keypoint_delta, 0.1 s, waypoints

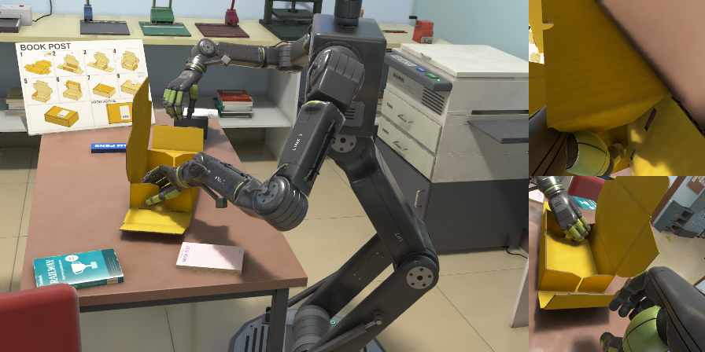R -195 626 1821, 2 97 -25, -56 -19 -80, 28, tips 15 26 124, 21 68 125, 4 68 125, -13 69 121, -27 71 109. L -242 745 1467, -77 63 -9, 7 -6 -100, 0, tips 14 -45 122, 16 -57 125, 5 -55 124, -13 -50 121, -28 -54 109. Base. Camera 762, 3 40 91, 100 -8 0

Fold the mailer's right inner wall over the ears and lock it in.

R488520515525495482502497489t500500500i500500500m500500500r500500500l500500500 L501515496498497499498497499t506472484i504519492m500507496r500502499l500500501 B500500500
